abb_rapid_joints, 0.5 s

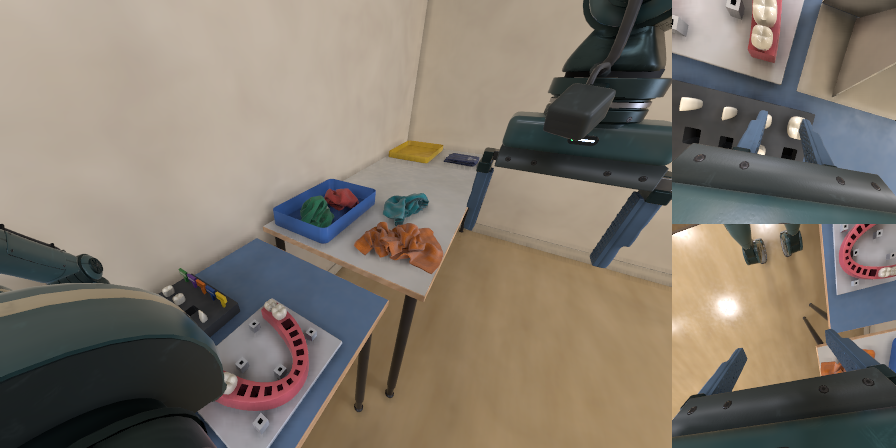R joints 125 11 -94 80 -56 98 -109, 417 6 493, 0 0 -100, 0 100 0, 110. L joints 32 111 -97 84 149 -51 31, 109 611 115, 2 -33 -94, -100 -8 0, 45. Torso joints 436. Base. Camera 103 52 646, 70 49 -52, 58 -82 0
T_ROB_R: MoveAbsJ [125.3,10.8,-94.3,80.1,-56.1,98.2,-109.5], vmax, fine, tool0;
T_ROB_R: g_MoveTo 110.0;
T_ROB_L: MoveAbsJ [32.4,111.0,-97.2,83.9,148.9,-51.1,31.2], vmax, fine, tool0;
T_ROB_L: g_MoveTo 45.5;
Set_torso [435.5];
Set_base [0.0,0.0,0.0];

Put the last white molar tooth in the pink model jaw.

T_ROB_L: MoveAbsJ [42.2,112.0,-106.9,80.1,147.8,-55.3,26.3], vmax, fine, tool0;
Set_base [0.1,-0.1,0.0];
